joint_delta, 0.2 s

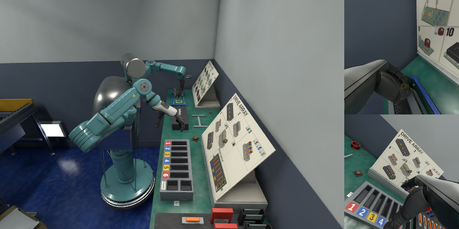R joints 85 118 -21 134 106 -89 47, 339 -420 241, 0 0 -100, 94 -35 0, 96, tips 15 -12 123, 21 106 124, 4 106 125. L joints 127 56 -112 92 67 -99 114, 591 444 63, 0 0 -100, -16 -99 0, 15, tips 16 -31 124, 24 -61 125, 6 -61 125. Torso joints 134. Base. Camera 255 -1069 701, 13 85 -52, 99 -17 -3

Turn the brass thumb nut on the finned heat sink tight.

R499499500500499500501500t500500500i500500500 L521607502604438654247485t501488497i499505498m500504498
